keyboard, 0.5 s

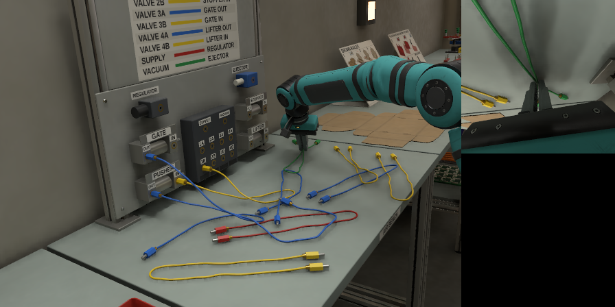R 210 450 1391, 18 89 41, -92 0 40, 5. Camera 472, -2 31 95, 100 7 0

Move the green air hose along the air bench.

> d3 f2 w3 x5
